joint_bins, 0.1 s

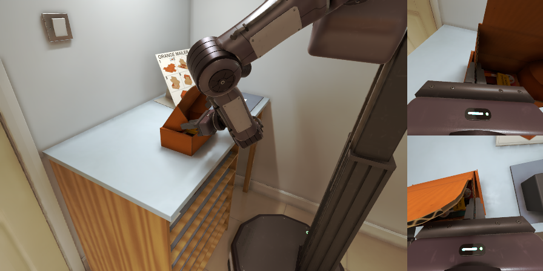R joints 70 22 -107 101 -56 -56 165, 472 -37 134, 56 -1 -83, -9 -99 -5, 2. L joints 51 29 -135 92 84 -60 61, 476 146 115, 92 6 -38, 9 -99 7, 2. Torso joints 861. Base. Camera 81 774 513, 39 -77 -51, -88 -47 4

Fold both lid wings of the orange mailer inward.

128 129 128 129 128 128 128 0 121 131 138 128 126 135 123 0 127 128 128 128
